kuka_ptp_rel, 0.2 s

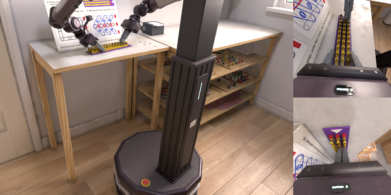R joints 13 14 -16 60 -69 -26 -19, 423 -65 841, 0 67 -74, -100 -1 0, 1. L joints 20 16 -19 44 -69 -13 153, 434 87 820, 0 -73 -68, -100 0 0, 50. Torso joints 922. Base. Camera -565 760 1216, 58 -63 -51, -71 -70 7

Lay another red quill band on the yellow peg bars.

R: PTP_REL {A1 1.41, A2 -0.54, A3 -0.33, A4 -1.16, A5 -0.05, A6 -0.23, A7 0.26}
R: GRIP(4.9)
